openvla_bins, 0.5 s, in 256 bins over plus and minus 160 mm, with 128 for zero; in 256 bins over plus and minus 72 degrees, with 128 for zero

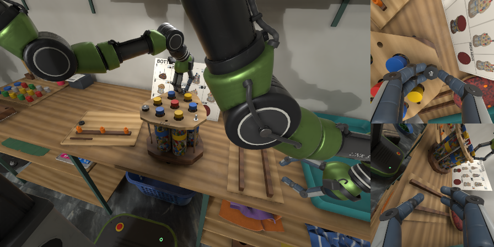R 301 142 496, -62 4 78, -3 -100 3, 32, tips 0 -25 145, 12 24 147, -12 24 147. L -6 -152 755, -1 77 64, 68 -46 57, 19, tips 0 18 143, 12 -20 146, -12 -17 145. Base. Camera 604, 0 -77 -64

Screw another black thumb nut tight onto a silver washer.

128 128 128 128 128 128 64 128 128 128 128 128 128 128 128 128 128 128 128 128 129 129 54 128 136 130 128 120 129 128 121 129 128 128 128
